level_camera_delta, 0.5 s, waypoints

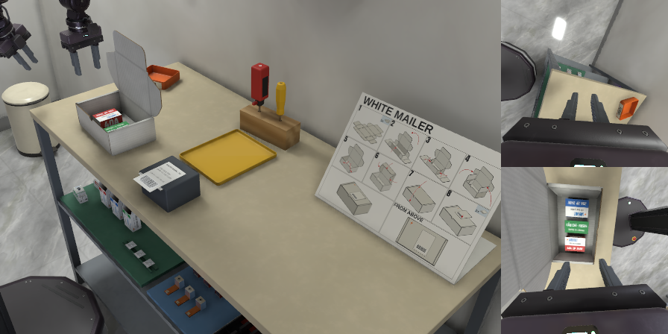R -482 672 1461, 1 100 0, -68 0 -73, 55. L -722 730 1620, 31 91 27, 46 -39 80, 24. Base. Camera 886, 1 58 82, 100 -1 0

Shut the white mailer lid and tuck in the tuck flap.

R504500496500500500490 L504498496500500500500 B461461381
